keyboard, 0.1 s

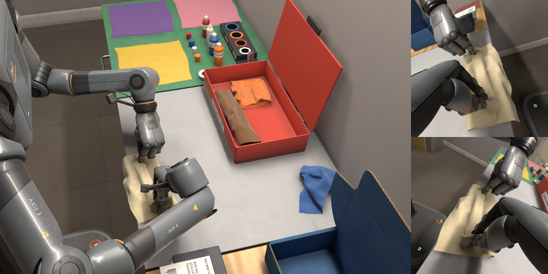R -116 940 684, -22 97 -10, -22 5 98, 0, tips 15 39 124, 24 51 125, 6 45 63, -14 43 56. L -175 945 830, -23 97 -8, -52 -5 85, 0, tips 14 -39 124, 24 -50 125, 6 -45 64, -14 -43 56. Base. Camera 971, 0 72 69, 100 -1 0

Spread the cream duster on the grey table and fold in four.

R> a1 r2 s1 l1 L> r2 i1
